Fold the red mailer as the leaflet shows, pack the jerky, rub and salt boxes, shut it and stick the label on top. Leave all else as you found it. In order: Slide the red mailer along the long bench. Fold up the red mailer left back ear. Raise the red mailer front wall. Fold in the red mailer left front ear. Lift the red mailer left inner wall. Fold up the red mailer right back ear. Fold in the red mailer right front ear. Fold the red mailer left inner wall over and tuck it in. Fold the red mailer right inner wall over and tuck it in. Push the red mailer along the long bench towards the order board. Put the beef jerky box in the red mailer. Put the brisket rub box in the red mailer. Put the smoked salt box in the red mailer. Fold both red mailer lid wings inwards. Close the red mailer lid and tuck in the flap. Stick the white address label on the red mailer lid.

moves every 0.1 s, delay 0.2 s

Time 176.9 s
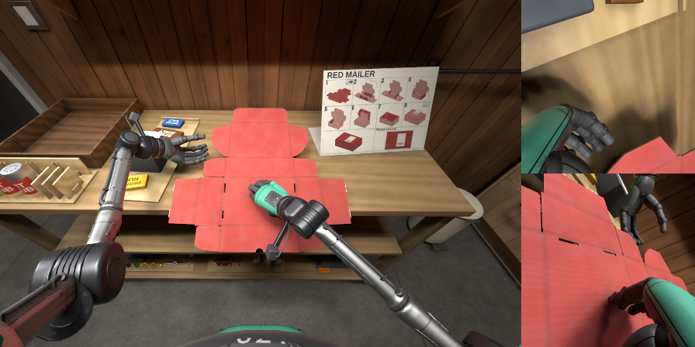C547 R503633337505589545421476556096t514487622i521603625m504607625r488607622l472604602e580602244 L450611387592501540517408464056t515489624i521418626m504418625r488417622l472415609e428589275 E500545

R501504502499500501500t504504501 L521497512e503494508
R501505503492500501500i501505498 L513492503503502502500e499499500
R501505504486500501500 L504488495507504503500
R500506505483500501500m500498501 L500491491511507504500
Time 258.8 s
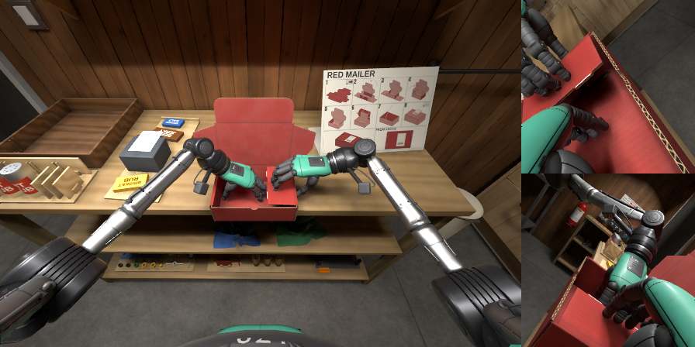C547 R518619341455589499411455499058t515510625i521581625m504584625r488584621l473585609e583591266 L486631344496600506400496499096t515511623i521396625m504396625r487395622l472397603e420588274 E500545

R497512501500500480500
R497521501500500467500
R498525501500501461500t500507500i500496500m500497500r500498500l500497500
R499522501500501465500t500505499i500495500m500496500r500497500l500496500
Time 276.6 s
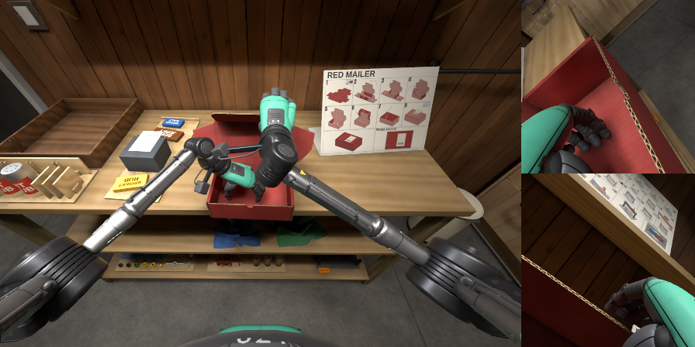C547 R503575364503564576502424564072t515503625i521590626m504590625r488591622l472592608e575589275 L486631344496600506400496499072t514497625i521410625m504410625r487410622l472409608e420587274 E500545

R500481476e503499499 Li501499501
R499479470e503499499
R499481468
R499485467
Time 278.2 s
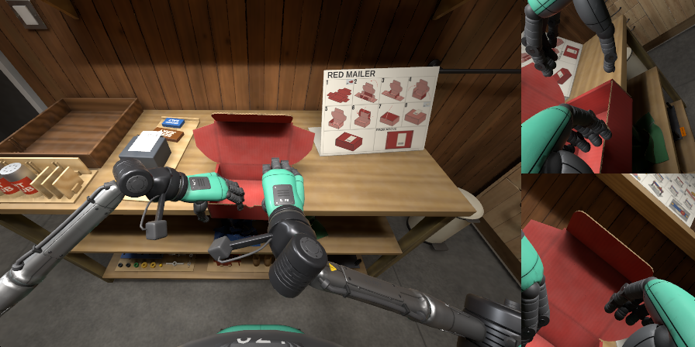C547 R504596319497582557494443582072t515503625i521590626m504590625r488591622l472592608e587595256 L475611315512599512410516459072t514497625i521410626m504409626r487409622l472409609e396587244 E500545

R513539484489493499500 L498522481502475494500e516509444
R515538485489493499500 L497517494501473496500
R515538486489493499500 L496514502500472497500
R515539486489492499500 L496512506499471498500
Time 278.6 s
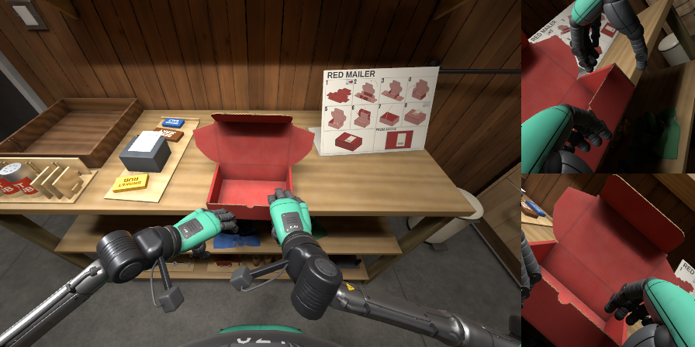C547 R508611312495589545486455588072t515503625i521590626m504590625r488591622l472592608e597592248 L474621304517596521429527435072t514497625i521410626m504410626r487409622l472409609e392584216 E500545

R514535490490493499500 L496510510499474499500
R509520507494496500500 L498506518500484500500
R503506524e500496513 L500503527
R500499533500499500500e496498518 L501501533500499500500
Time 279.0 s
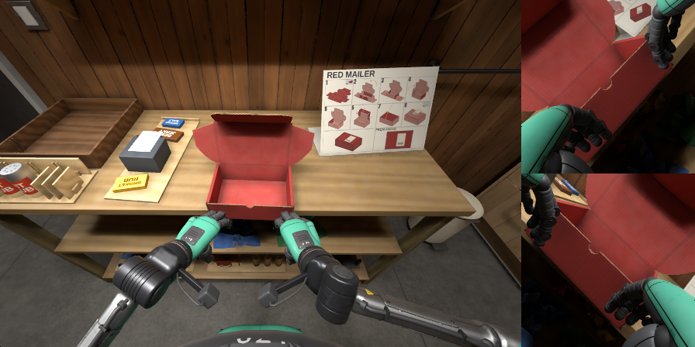C547 R514629306492596529474470592072t515503625i521590626m504590625r488591622l472592608e606585244 L472627308511596527466529411072t514497625i521410626m504410626r487409622l472409609e415595200 E500545

R500499535e495499518 L500500535500499500500
R501499535500499500500 L501499534
R502498535 L502499533500499500500
R502498535500499500500 L501499533500498500500
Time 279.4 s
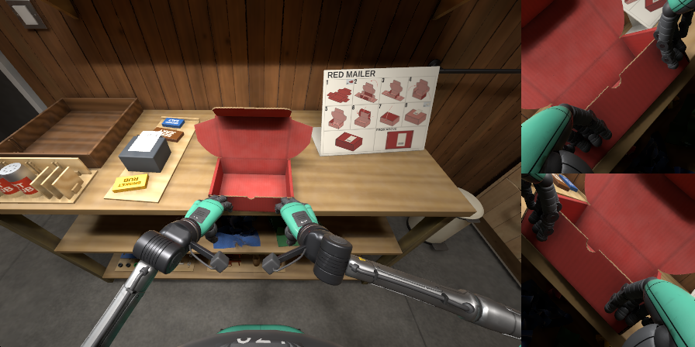C548 R515629320492596528473471592072t515503625i521590626m504590625r488591622l472592608e605584249 L472627321510596527468529410072t514497625i521410626m504410626r488410622l472409609e421601210 E500545

R502499535 L501499534
R502499535500499500500 L501500534500499500500
R502499535 L501500533500499500500
R501499535501499501500e492495518 L501499533501499500500
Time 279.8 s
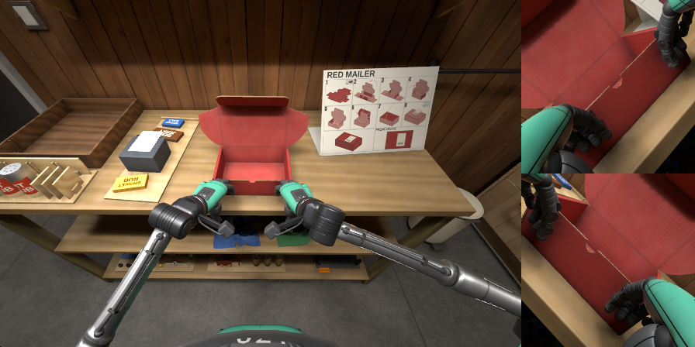C547 R515629335492596527472472592072t515503625i521590626m504590625r488591622l472592608e601584257 L473627336509596527470529409072t514497625i521410626m504410626r488410622l472409609e424605225 E500545

R503497528501498501500e496493515 L500498527501499500500
R513491504 L495493505
R524485482 L489488485
R534481478 L483482482
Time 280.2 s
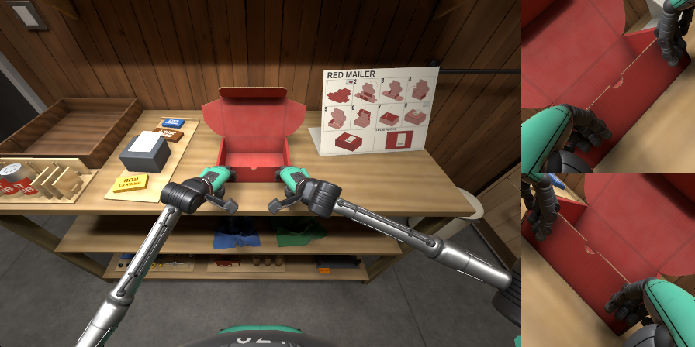C548 R517629348491596527470471591072t515503625i521590626m504590625r488591622l472592608e598582264 L473627348509596527471529409072t514497625i521410626m504410626r488410622l472409609e427605237 E500545

R540480485 L480480487
R543481490 L477480492
R544482492 L476480495
R544482491 L476480495
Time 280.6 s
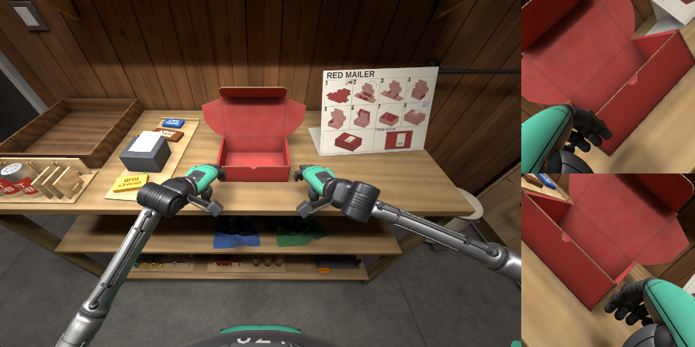C547 R532620341491596528470470591072t515503625i521590626m504590625r488591622l472592608e611573257 L465619342508596528471529409072t514497625i521410626m504410626r488409622l472409609e421604233 E500545

R539483491 L479482493
R523490494 L488488495
hold
R501500501 L499500501
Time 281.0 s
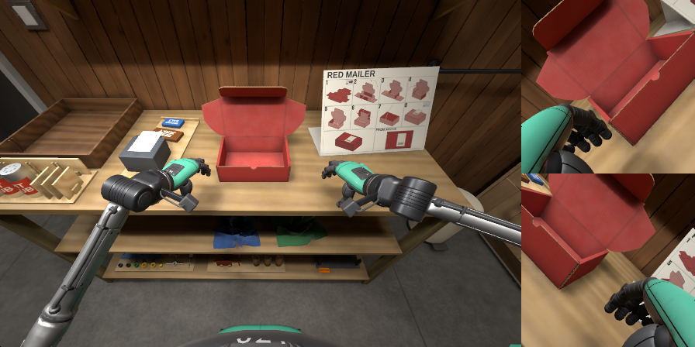C547 R550613337491596528470471591072t515503625i521590626m504590625r488591622l472592608e623556246 L456611339508596528471529409072t514497625i521410626m504410626r488409622l472409609e414601231 E500545

R500500501
hold
hold
R500499498
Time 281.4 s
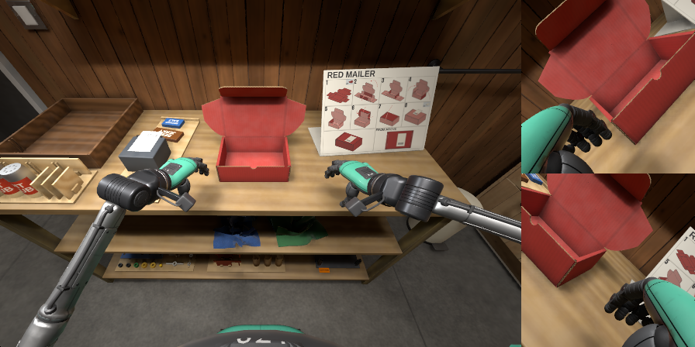C548 R550613337491596527470471591072t515503625i521590626m504590625r488591622l472592608e623554245 L455611339508596528471529409072t514497625i521410626m504410626r488409622l472409609e413601230 E500545

hold
hold
hold
B502501500
B509505500
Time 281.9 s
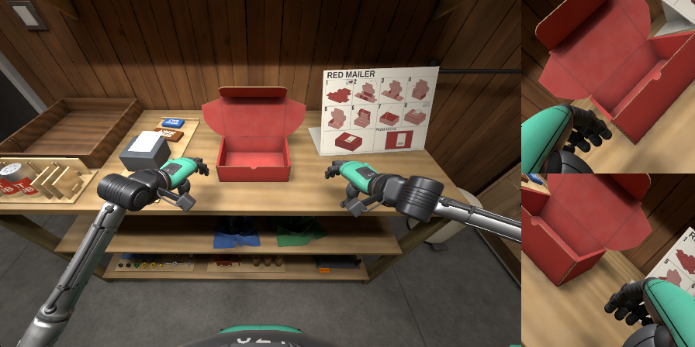C547 R550613337491596527470471591072t515503625i521590626m504590625r488591622l472592608e624554245 L455611339508596528471529409072t514497625i521410626m504410626r488409622l472409609e413601231 E500545

B517511500
B525516500
B532520499
B537523499
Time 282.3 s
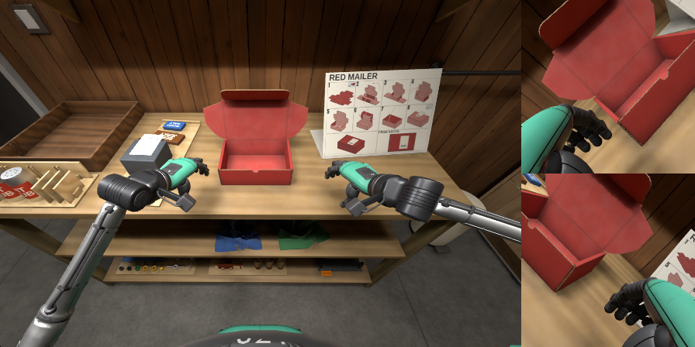C547 R550613337490596528470470591072t515503625i521590626m504590625r488591622l472592608e623554245 L455610340508596528471529409072t514497625i521410626m504410626r488409622l472409609e413601231 E500545

B539525500
B539525500
B537524500
B534522500
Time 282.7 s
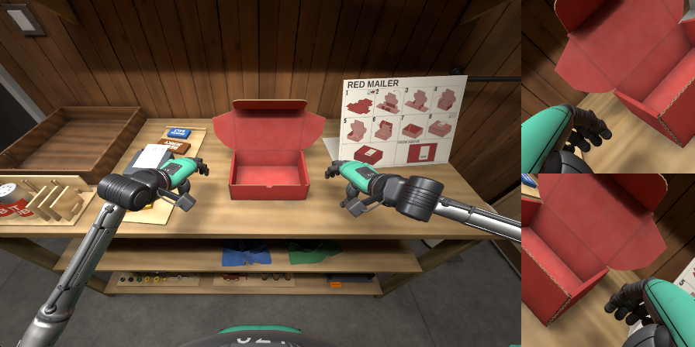C548 R550613337491596527470471591072t515503625i521590626m504590625r488591622l472592608e625554243 L455611339508596528471529409072t514497625i521410626m504410626r488409622l472409609e414601228 E500545

B529518499
B521513499
B513508500
R502499496
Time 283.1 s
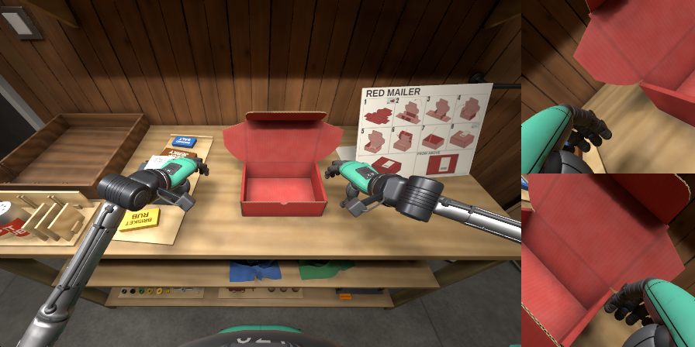C548 R551613337491596527470471591072t515503625i521590626m504590625r488591622l472592608e625554243 L456611339509596527471529409072t514497625i521410626m504410626r488409622l472409609e414601229 E500545

hold
hold
hold
hold
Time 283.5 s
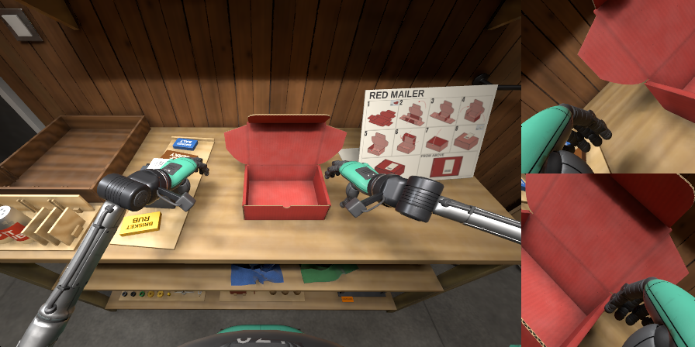C547 R550613337491596527470471591072t515503625i521590626m504590625r488591622l472592608e623554246 L455611339508596528471529409072t514497625i521410626m504410626r488409622l472409609e413601231 E500545

hold
hold
hold
L489495521496501500500t501498500i500501500m500501500r500501500l500499500
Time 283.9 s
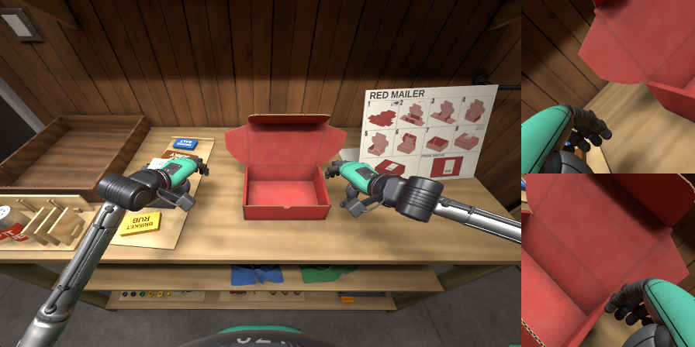C548 R550613337491596527470471591072t515503625i521590626m504590625r488591622l472592608e624554245 L455611339508596528471529409072t514497625i521410626m504410626r488409622l472409609e413601230 E500545

L477491544493502500500t501494500i500503500m500502499
L472489554492503500500t500499500i500501500
L472491554491502500500t500493500i500504500m500502499
L473494552492500501500t500502500i500499500m500499500
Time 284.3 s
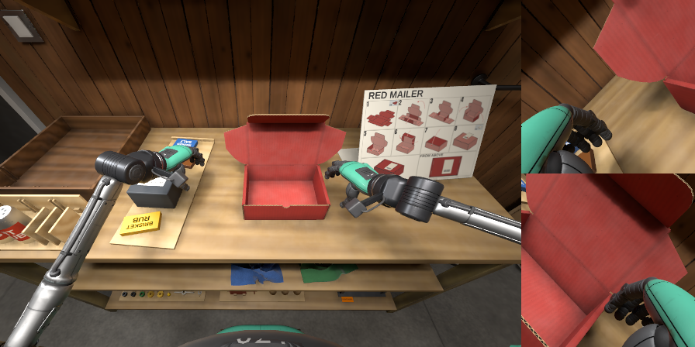C547 R550613337491596528470471591072t515503625i521590626m504590625r488591622l472592608e623554245 L449609351509597521468523408068t515494625i521412626m504411625r488410622l472408608e411598242 E500545

L474498551493498502500
L473501551493497503500l500501500
L472506549493496503500
L469519535496494504500
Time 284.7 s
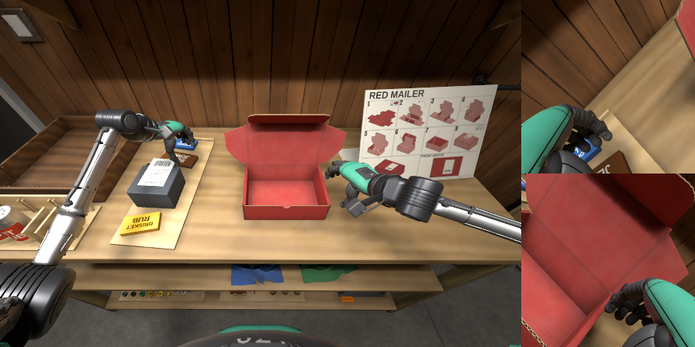C547 R550613337491596528470471591072t515503625i521590626m504590625r488591622l472592608e623554245 L437607373507599508468510406068t515494625i521411626m504411625r488410622l472408608e411589266 E500545

L469530518500494505500l500501501
L479523506502496504500
hold
L499501499l500499500
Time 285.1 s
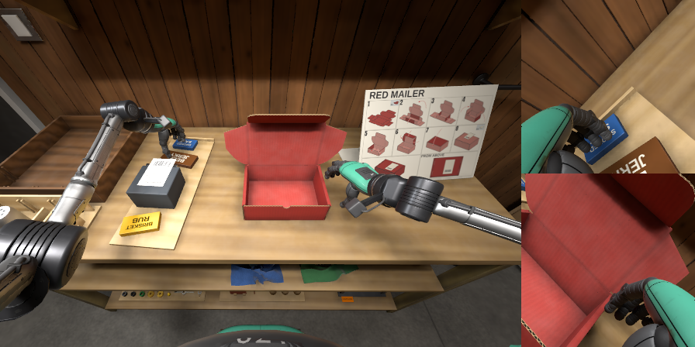C548 R550613337491596527470471591072t515503625i521590626m504590625r488591622l472592608e623554245 L425616386502600502475503403069t515495625i521411626m504411625r488410622l472409609e415579278 E500545

hold
L501501500500500500500
L500501500
L500504500
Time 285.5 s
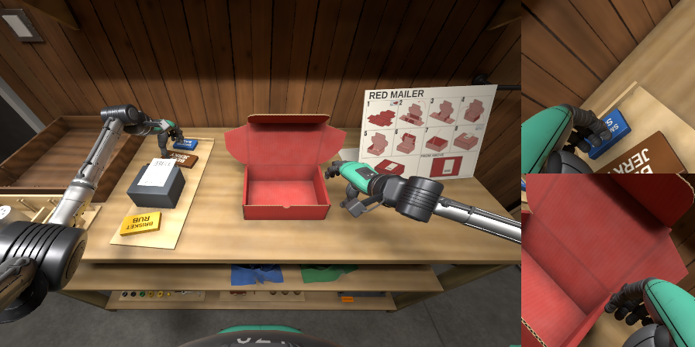C547 R550613337491596527470471591072t515503625i521590626m504590625r488591622l472592608e623554245 L424617386501600504475504403070t515495625i521411626m504411625r488410622l472409609e415580278 E500545

L500510502
L500517502
L500524502
L500526501
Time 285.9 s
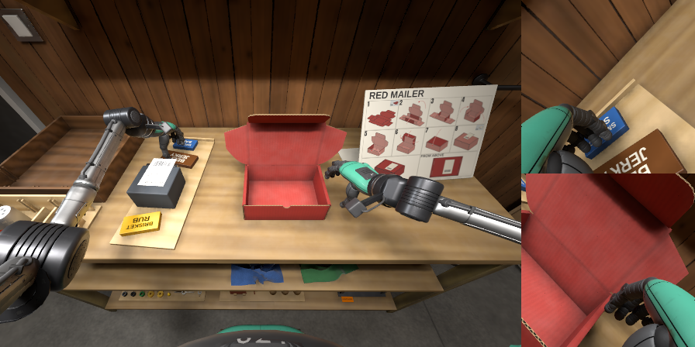C547 R550613337491596527470471591072t515503625i521590626m504590625r488591622l472592608e624554245 L424620387501600504475504403070t515495625i521411626m504411625r488410622l472409609e415580279 E500545

L500521500
L500513500500500500500
hold
hold
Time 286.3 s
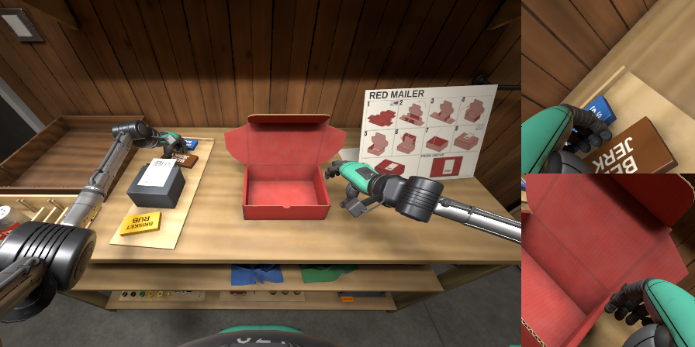C547 R550613337491596527470471591072t515503625i521590626m504590625r488591622l472592608e624554245 L424630387501600503475503403070t515495625i521411626m504411625r488410622l472409609e417581279 E500545

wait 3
L499501500
hold
Lt500499499
hold
hold
Lt499499500
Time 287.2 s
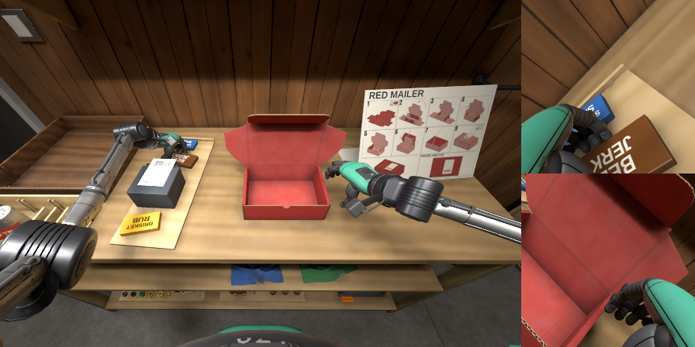C547 R550613337491596527470471591072t515503625i521590626m504590625r488591622l472592608e623554245 L424630387501600503475503403070t515496624i521411626m504411625r488410622l472409609e418581279 E500545

Lt499492501i500504500m500506500r500505500l500505500
Lt499487501i500510500m500511500r500511500l500511500
Lt500486501i500511500m500512500r500511500l500511500
Lt500495500i500506500m500503500r500506500l500503499
Lt501496500i500499500r500501500l500499499
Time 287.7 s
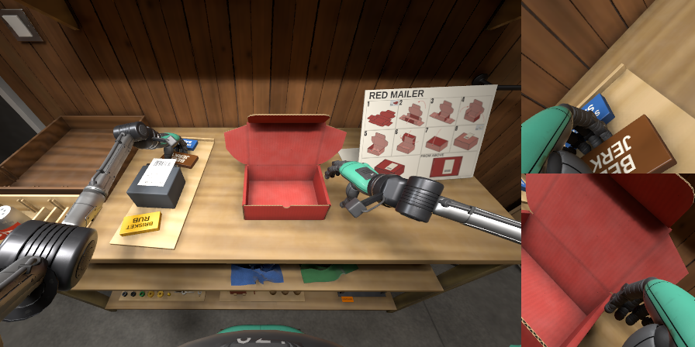C547 R550613337491596527470471591072t515503625i521590626m504590625r488591622l472592608e623554245 L424630387501600503475503403062t515492624i521415626m504415625r488415622l473415610e418581279 E500545

Lt501490499i500501500m500500499r500501500
Lt501485498i500504499m500502499
hold
Lt500485498i500508499m500506499r500502499l500503500
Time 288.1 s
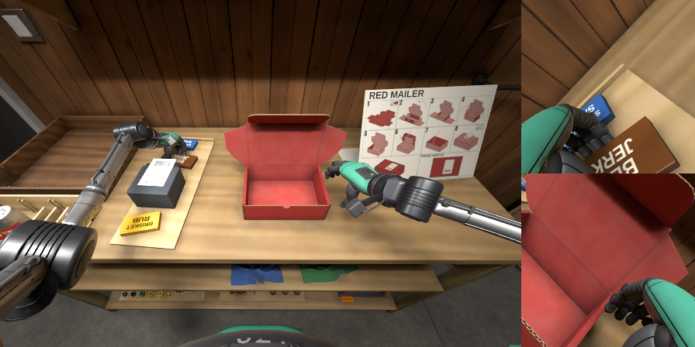C547 R550613337491596527470471591072t515503625i521590626m504590625r488591622l472592608e623554245 L424630387501600503475503403056t515489625i521418626m504418625r487419622l473419609e418581279 E500545

hold
Lm500506500
hold
L500496500
L500488500
L500482500
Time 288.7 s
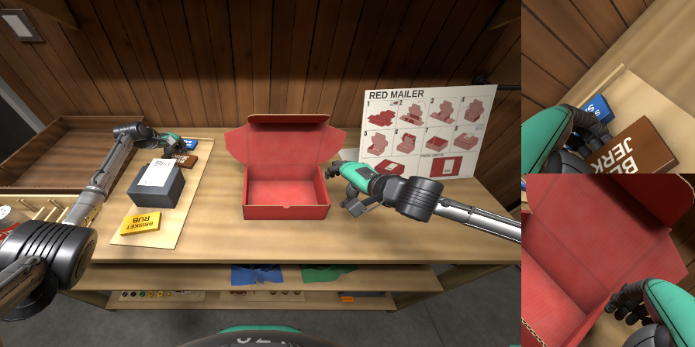C547 R550613337491596527470471591072t515503625i521590626m504590625r488591622l472592608e623554245 L424630387501600503475503403053t515487624i521419625m504419625r487419621l473422609e418581279 E500545

L500479500
R502498499 L508472501499500501500
R504496500 L524461502498500504500t499485498
R506494500 L536462492498500506500
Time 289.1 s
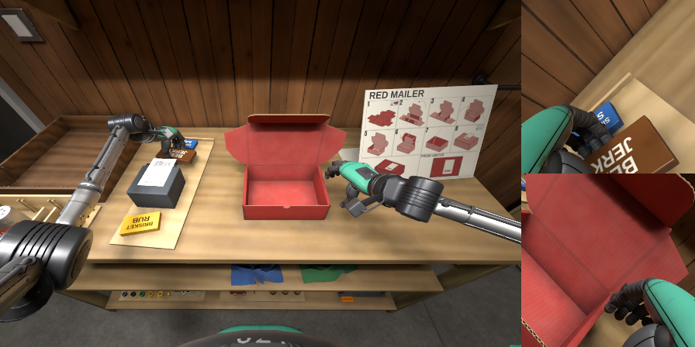C547 R550613337491596527470471591072t515503625i521590626m504590625r488591622l472592608e624554245 L424623387501600503475503403053t515487624i521419625m504419625r487419621l473422609e416580279 E500545

R507493500 L541475472500500504500
R507493499 L541488457501500502500
R505493499 L540492451501499501500
R506493499 L540493451501499501500
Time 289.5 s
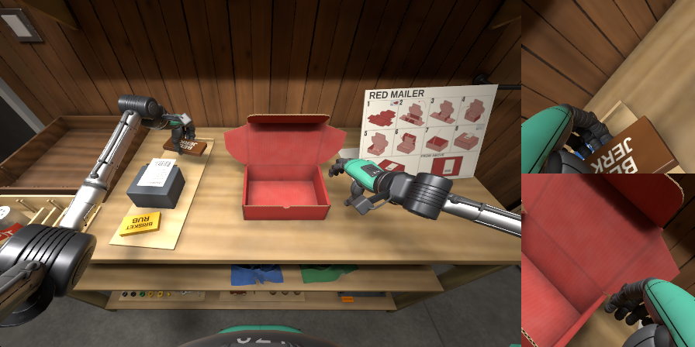C548 R553610337491596527470471591072t515503625i521590626m504590625r488591622l472592608e624551244 L439609379494600503476501403053t515487624i521419625m504419625r487419621l473422609e417582277 E500545

R506493500 L540494452
R507494500 L541494452500500501500
R507494500 L542493452500499501500
R506493500 L543493453500499501500
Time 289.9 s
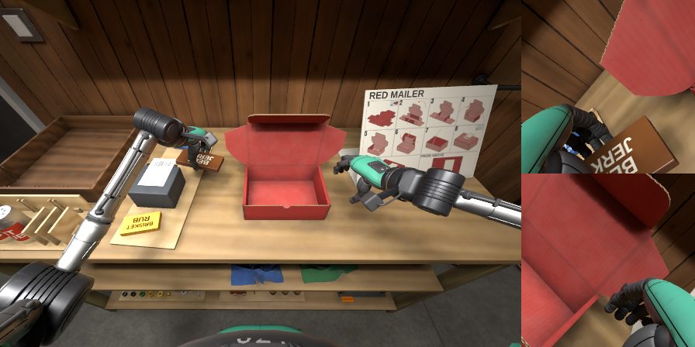C547 R556607337491596528470471591072t515503625i521590626m504590625r488591622l472592608e626548243 L456606359493600505477503403053t515487624i521419625m504419625r487419621l473422609e417591266 E500545

R506493500 L544494455501499500500
R506494500 L549498469500497499500
R507494500 L556503490499494498500
R507494500 L561505506498492496500e537494527
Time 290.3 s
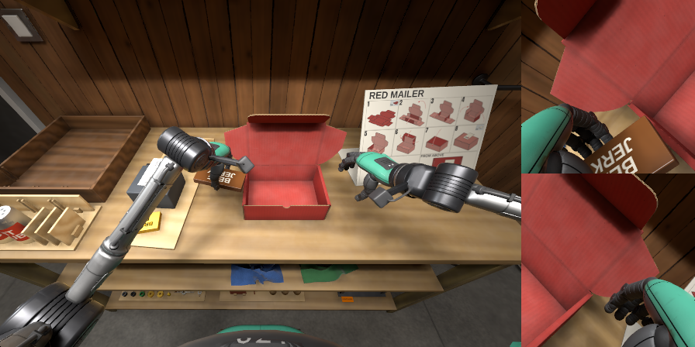C547 R558605337491596528470471591072t515503625i521590626m504590625r488591622l472592608e626544241 L475603340492599508480506402053t515487624i521419625m504419625r487419621l473422609e421597259 E500545

R507494501 L562506512498491496500e526483538
R506493501 L560507514499491496500e524476541
R505493500 L558507514499490495500e534478532
R504494499 L545504510499493496500e533486517
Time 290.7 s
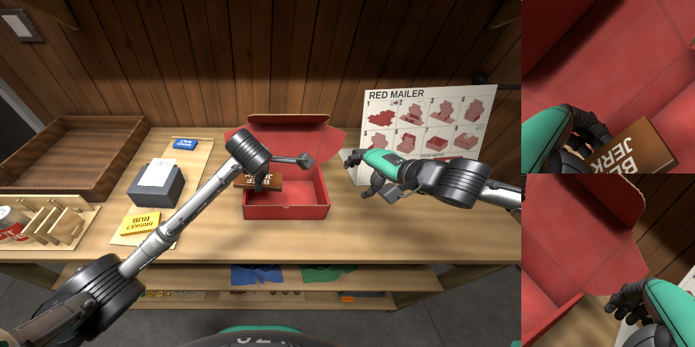C548 R561602337491596527470471591072t515503625i521590626m504590625r488591622l472592608e627541239 L501605342496600504492504400053t515487624i521419625m504419625r487419621l473422609e435595269 E500545

L522501504500497498500
L505500500
Lt498485499m500506499r501502500
hold
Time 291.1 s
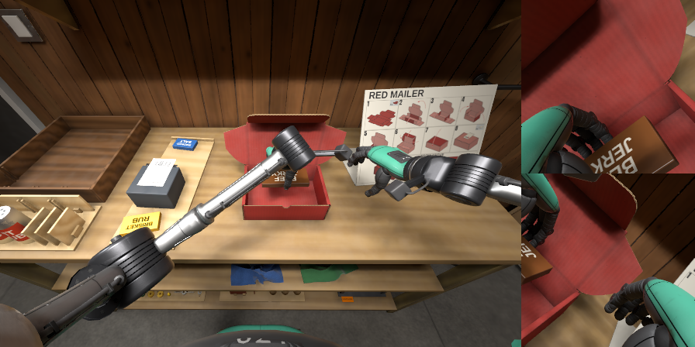C547 R563600337491596527470471591072t515503625i521590626m504590625r488591622l472592608e627538238 L517607345499600503501503400053t515487624i521419625m504419625r487419621l473422609e447588278 E500545

R500500500
hold
R501500501
Lt501484498
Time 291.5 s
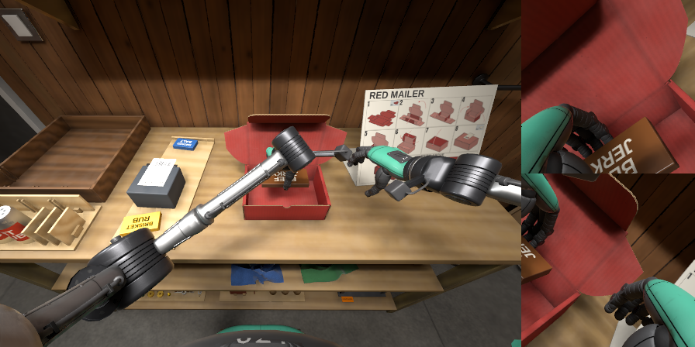C547 R563600337491596527470471591072t515503625i521590626m504590625r488591622l472592608e627538238 L517607345500600503501503400053t513488625i521419625m504419625r488418621l473422609e447589278 E500545

hold
hold
L500514500
L501528500
L501534499
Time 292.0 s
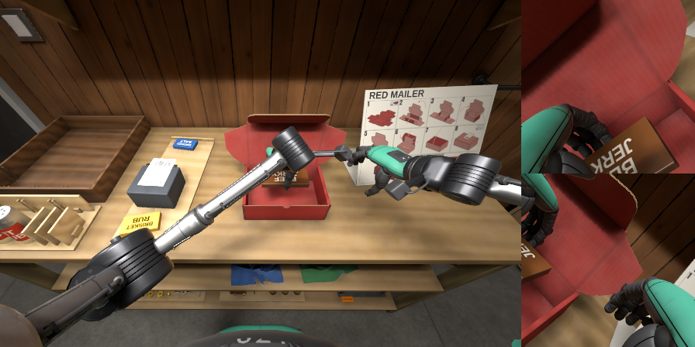C547 R563600337491596527470471591072t515503625i521590626m504590625r488591622l472592608e627539239 L517607345500600503501503400053t514487625i521419625m504419625r488419621l473422609e447589278 E500545

L500533499
L499532499
L499529499
L500522500
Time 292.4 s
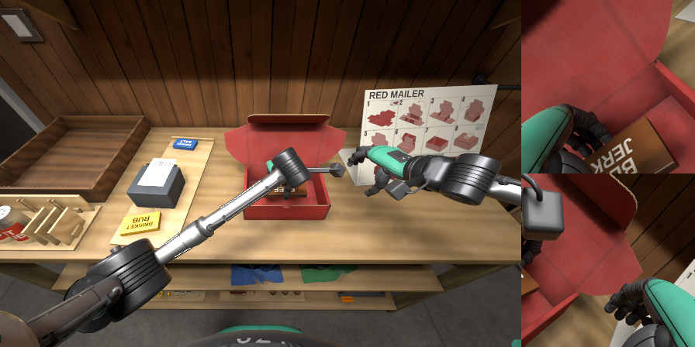C547 R563600337491596527470471591072t515503625i521590626m504590625r488591622l472592608e627539239 L517621345500600503501503400053t514487625i521419625m504419625r488419622l473422609e446592274 E500545

L500514500
L500507499
hold
Lt502485498r500502500
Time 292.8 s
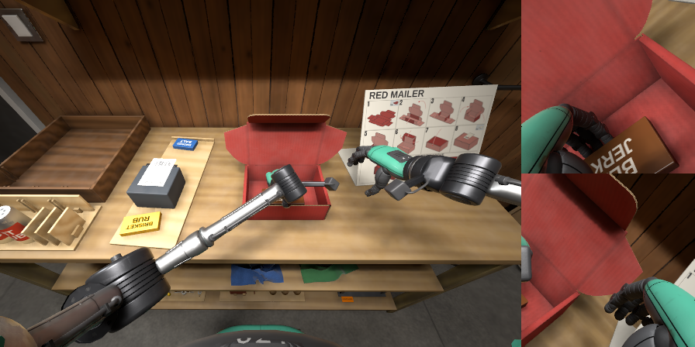C547 R563600337491596527470471591072t515503625i521590626m504590625r488591622l472592608e627539239 L517631345500600503501503400053t514487625i521419625m504419625r488419622l473422609e446594272 E500545

hold
Lt501488499i500505500m500504499
R500500500 Lt500496500i500502500m500501500r500501500
Lt500501500i500499500m500499500r500499500l500499500
Li500499500m500499500r500498500l500498500
Lt500502500i500498500m500498500r500498500l500497500
Lt500503500i500498500m500498500r500497500l500497500
Lt500507500i500495500m500494500r500495500l500493500
Lt501508500i500495500l500492500
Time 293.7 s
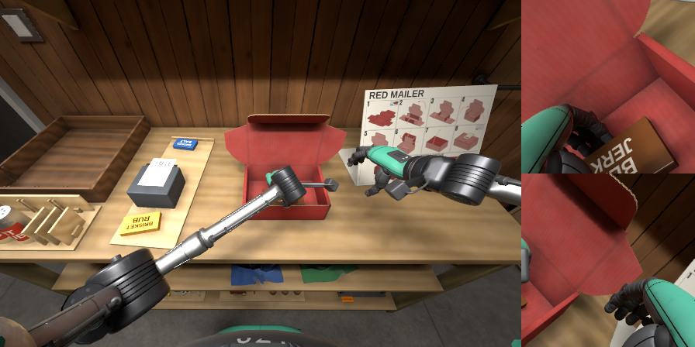C547 R563600337491596527470471591072t515503625i521590626m504590625r488591622l472592608e627539239 L517631345500600503501503400056t514489624i521417625m504417625r488417622l473420609e446594272 E500545

Lt501509500m500497500r500497500
Li500499500
L500498499t501505500
L500479500e498495507
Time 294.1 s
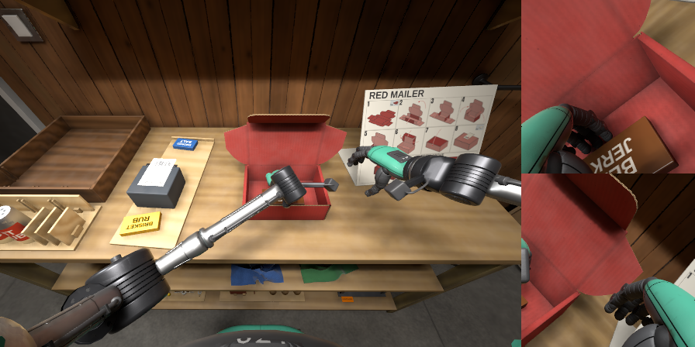C547 R563600337491596527470471591072t515503625i521590626m504590625r488591622l472592608e627539239 L517631345500600503501503400067t514494624i521412625m504412625r488412622l473412609e446594271 E500545

L500457501t501499500e499491512
L500447500t500497500e503489514
L496450498e501490512
L473466491497500498500t500498500e480499501
